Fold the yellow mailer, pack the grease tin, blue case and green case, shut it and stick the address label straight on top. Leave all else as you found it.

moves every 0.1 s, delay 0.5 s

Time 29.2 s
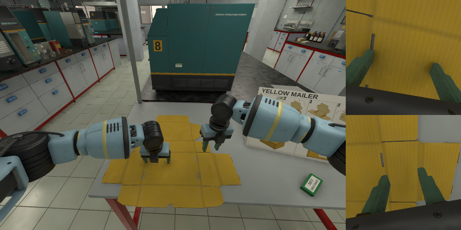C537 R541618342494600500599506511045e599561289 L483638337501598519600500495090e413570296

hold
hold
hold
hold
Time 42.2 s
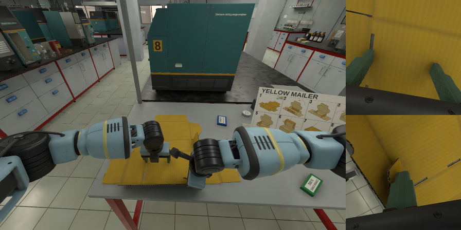C537 R517627314490596528521475595000e599560289 L483638337500598518600501495090e413569296

R508480507493494493500 L503481486497519502500
R497481524491491492533 L503483485497519502495
R492489534492492493500e472488517 L504489484496519502500
R495498537493495495526e472495516 L505495483496519502500
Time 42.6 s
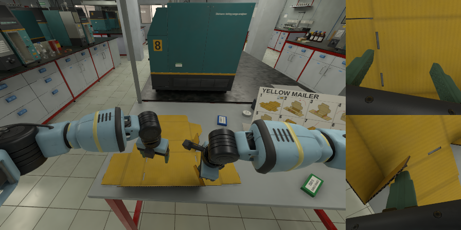C537 R530621317491596527520475595010e610555282 L482625332501599513594504467085e410561297

R497503542495497498500e473501514 L507499481497519502500
R497504547496499500527e472505513 L509501479498519501500
R497503548497499500500e468505513 L511501477498519501500
R497505546497499500531e465507512 L512502476497519501504
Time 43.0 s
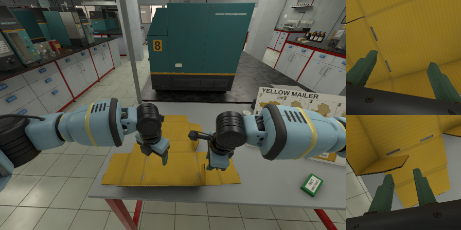C537 R533612323497599517508484598044e604549286 L484617325501600509580505440080e410557297

R497505541498499500500e466507510 L512501477498519501500
R498507533498499500500 L512501478498519500500
R499515520497499500500 L510500481497519500500
R500523510497500499500 L508501486498519501500
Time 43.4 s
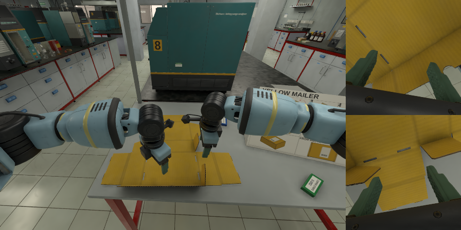C537 R531613342500600508504492600085e591550292 L487616317501600505559504420080e412556297

R501534504497500499500 L503513494499519501500
R501535502497500500500 L500526500499519500485e501510499
R500523501 L499532502499515500500e501513499
L499531501500511500469e502514499
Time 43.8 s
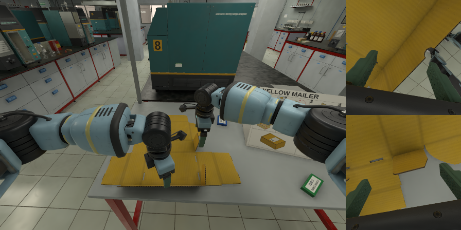C537 R530615358499600503502497600110e577554296 L492616306501600502534501406080e415557298

L500524500500506500500
R501500499 L500515501500502500468
L500508504
R500501500 L500504508500500500468
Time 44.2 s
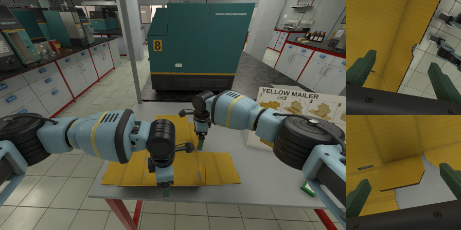C537 R530628359500600498502502600110e571561296 L493623304500600500506500400070e417560298

L500502512
L500503511
L500503508
hold
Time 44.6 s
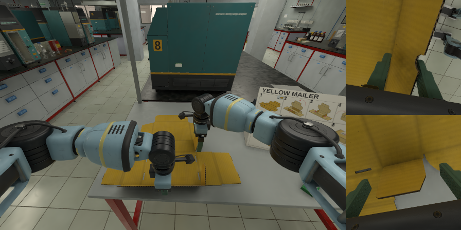C537 R530629359500600498502502600110e572561296 L493632305500600499498499400025e417564298

L499506501
L499508501
L499509501
hold
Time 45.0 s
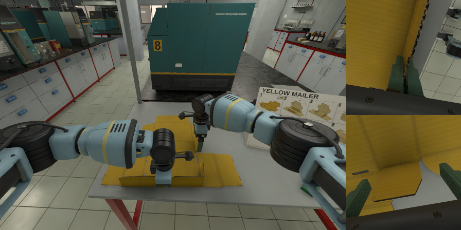C537 R530629359500600498502502600110e571561296 L493632309500600500498499400003e418564298

hold
hold
hold
hold
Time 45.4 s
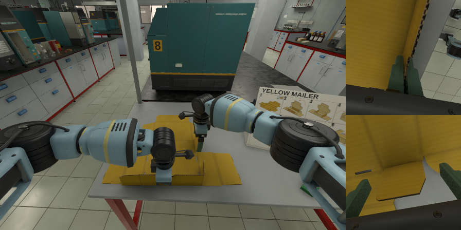C537 R530629360500600498502502600110e571561297 L493632310500600500498500400003e418564299

R500499501
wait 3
R501507499500500500495
R502512497500500500490
R501510493
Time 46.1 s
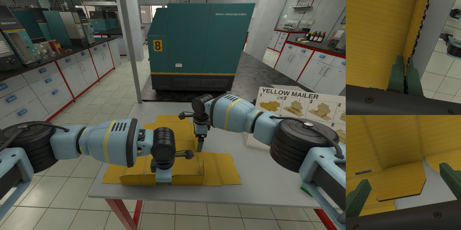C537 R530628359500600498502502600110e572561297 L493632310500600500498500400003e418564299

R500501490
R499493491499500500500
R500488495e506489500
R499483494498500500500
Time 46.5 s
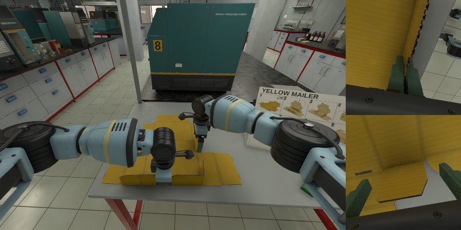C537 R531631359500600498502502600100e573563296 L493632310500600500498500400003e418564299

R500480491497500500500
R500478484496500500500
R499478478496500500500 L499509501500499500500
R499482473496500501500 L499509502
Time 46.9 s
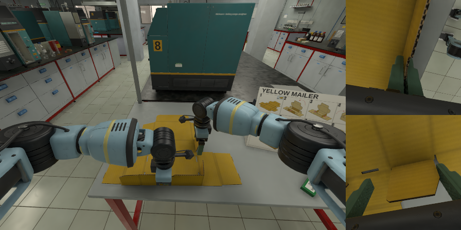C537 R530629355500600498502502600100e577561296 L493632310500600499498499400003e418564299

R499489469
R499496467497499500500e520495494
R499500468e518496494
R499506470e515500495
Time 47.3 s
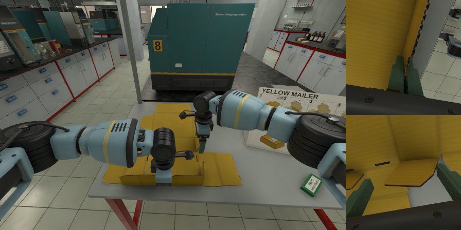C537 R530620349500600494502506600101e582556295 L493632310500600500497500400003e418564299

R500511474
R500515479
R500517484498500500484
R501516494499500500500
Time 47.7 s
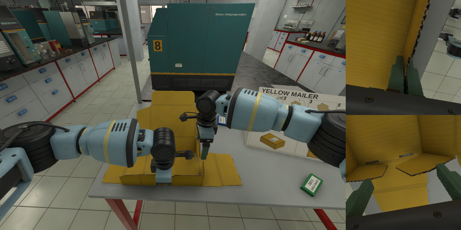C537 R530616336500600493502507600100e591553293 L493632310500600499497499400003e418564299

R501514504500500500473
R501515504501499499500
R501516501502499499500
R501516501
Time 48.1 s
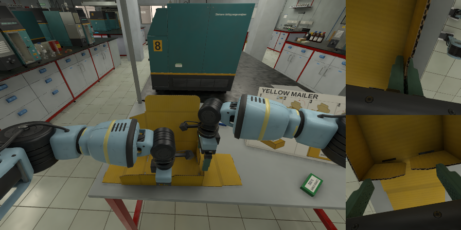C537 R530619327499600494502506600099e596554291 L493632310500600500497500400003e418564299

hold
hold
R501515503503501499507
R501514504505501499500 L499508502501499500522
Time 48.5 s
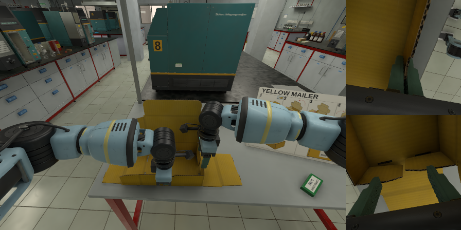C537 R530620329499600501502499600072e596554291 L493632310500600499497499400003e418564299

L499505501
L498499502501499500526
L491479503
L483462502501499499500
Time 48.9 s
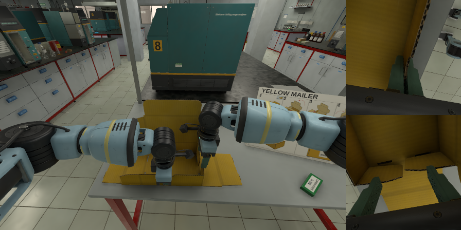C537 R530620329499600501502499600074e596554291 L493632310500600498497498400003e418564299

L474462502501496495500e464478491
L467469504501493491494
L462478506501491488500
L460487510500491487492
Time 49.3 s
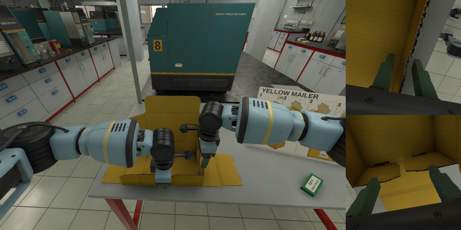C537 R529619330499600504502496600078e597554290 L491629310500600500498500400030e416563298

L459497517500492487500
L459504524500494489493
L462507530500495490500
L465507535500495490493e480504480
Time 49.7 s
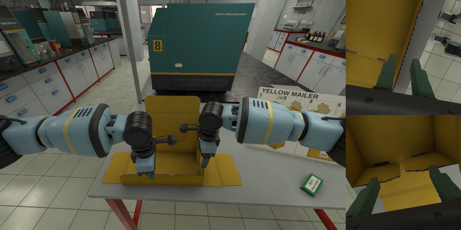C537 R530619330499600504502496600078e597554290 L478615311512599502507502400024e397556292

L468508537500494490500e486503485
L470508539500494490500
L471511539499495489500
L473513540499496489500
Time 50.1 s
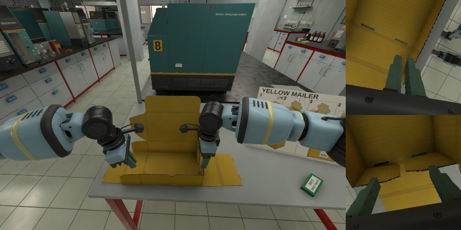C537 R530619330500600504502496600078e597554291 L461615320529596504517499401008e379559279

L478514542499496489500
L486512544499496490500
L505507541499498492500
L524503534499499495500e532504526
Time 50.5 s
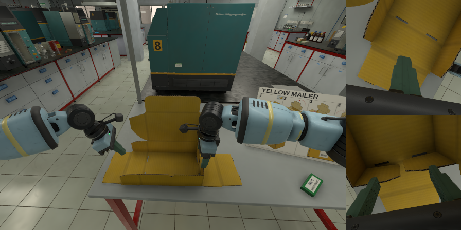C537 R530619330499600504502496600078e597554291 L447618337543590506525495403000e375562274

L529506520500500498500
L523512509
L516521503
L513524500
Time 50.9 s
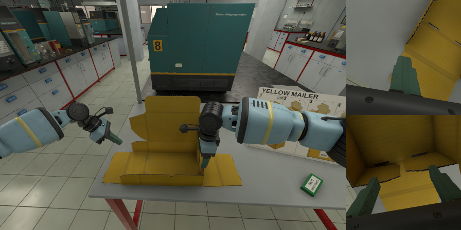C537 R530619330500600504502496600078e597554291 L442622354556583507528489405000e383568280

L510517488500497501500
L505506477500494502500
L501501476500489502500
L500501481499484503500
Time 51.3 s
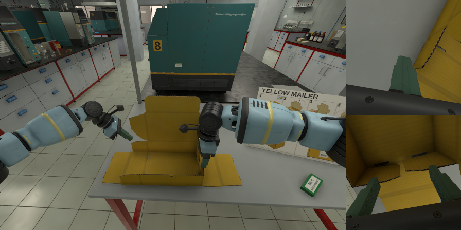C537 R530619330499600504502496600078e597554291 L452627360557582507528488405000e392571286

L502502485499482504500e483489489
L504502487499482503500e488489492
L506501489499482502500
L506500491500482502500
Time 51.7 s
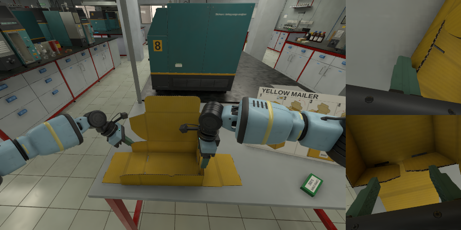C537 R530619330500600504502496600078e597554291 L455631352555583512537490408000e385572281

L506502492500481502500
L506502493500481502500
L507501494500482501500
L508501495500482501500
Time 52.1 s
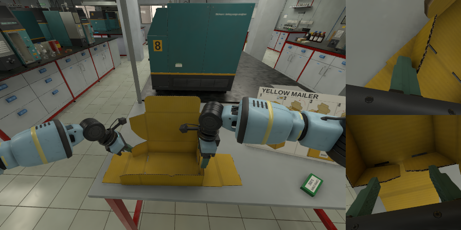C537 R530619330500600504502496600078e597554291 L456632345545585526561491421000e379568277

L508501495500481502500
L509502495499481502500
L509502496499482502500
L509501497500482503500e516504513
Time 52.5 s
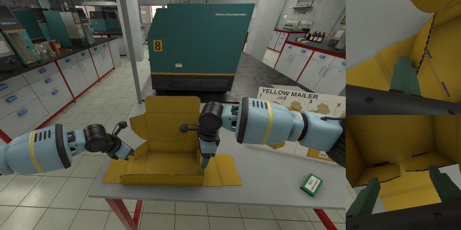C537 R530619330499600504502496600078e597554291 L458632341534586537580494441000e379568276

L510501497500481502500
L511501497501482502500
L514501497501484502500
L519501498500487501500
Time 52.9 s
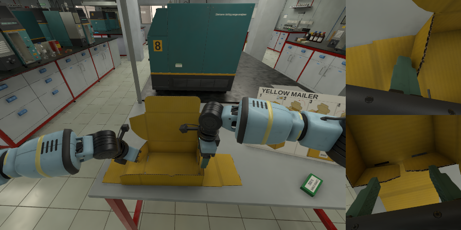C537 R530619330499600504502496600078e597554291 L462632339520587545594496465000e383571280

L528502503500493501500
L533501509
L530501520e531499515
L523500528e526496513
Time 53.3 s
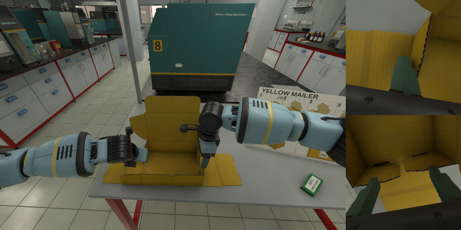C537 R530619330500600504502496600078e597554291 L467631337505587550600500491000e392574285

L512500521
L504501508
L500500503500500499500
hold
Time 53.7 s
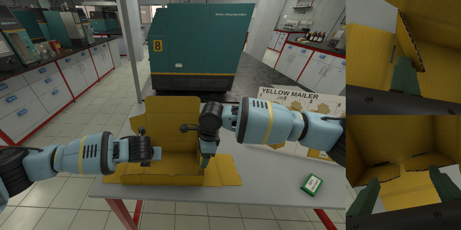C537 R530619330499600504502496600078e597554291 L479632340501587550600501497000e405576292

hold
L500502501
L498496496498500500500
L494482482494500500500
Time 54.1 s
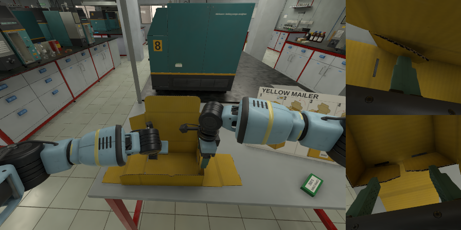C537 R530619330500600504502496600078e597554291 L482631345501587550600500497000e409575293

L489470471491500500500
L484469466488500500500
L479473465486500501500e478482494
L474479464486500501500e475483491
L470486463487500500500
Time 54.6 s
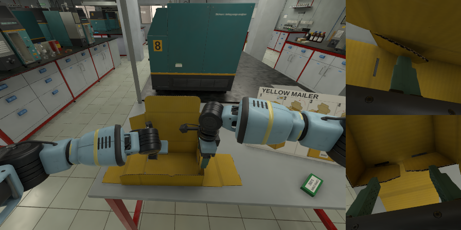C537 R530619330499600504502496600078e597554290 L482629343501588548600500497000e407574293

L468497461489500500500
L468503460491500501500
L468504459492500501500
L474508464494500500500
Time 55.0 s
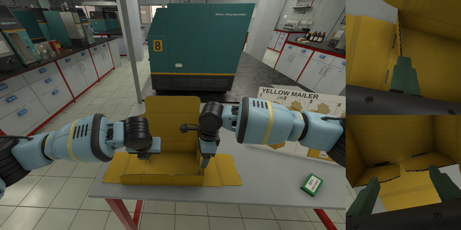C537 R530619330499600504502496600078e597554291 L474616329501595532600500497000e397567290

L487520477496500500500
L498531490e497511494
L501537497
L500533506
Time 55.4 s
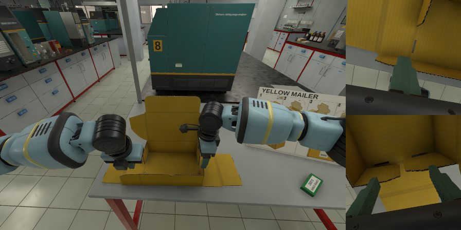C537 R530619330499600504502496600078e597554291 L460614311501598519600500497000e383566281

L499518521499500500500
L501505533498500500500
L504500537497500500500
L509500535497500500500
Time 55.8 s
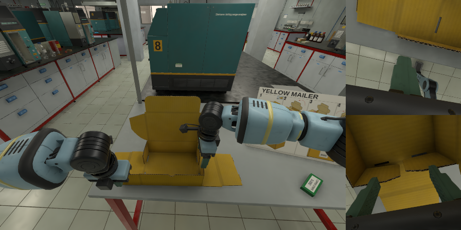C537 R530619330499600504502496600078e597554291 L455623302501599514600500497000e380570277

L518500531497500500500e525498521
L528500524496500500500
L535500515496500500500
L536500505497500500500
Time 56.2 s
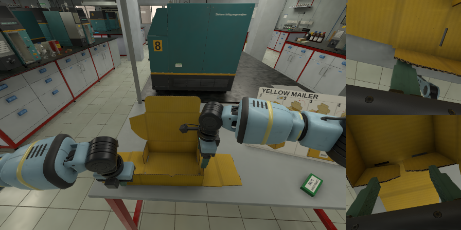C537 R530619330500600504502496600078e597554291 L455630312500599512600500497000e384572280

L535501494497500500500
L528496487497500500500
L515481488499500500500
L499468494
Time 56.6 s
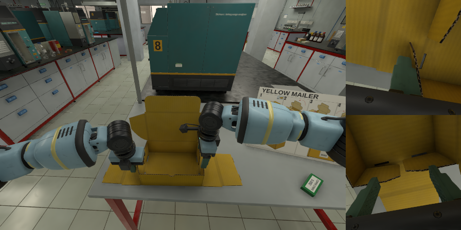C537 R530619330500600504502496600078e597554291 L464630323500600506600500497000e396572288

L485464503e486479498
L473470511e479479494
L463483517
L457496518
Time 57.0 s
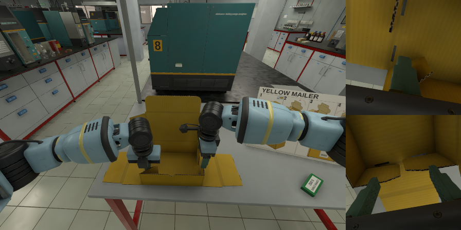C537 R529619330499600504502496600078e597554290 L477628319500600502600500497000e405572292

L455502518499500500500
L454506517498500500500
L454507516498500500500
L453509513
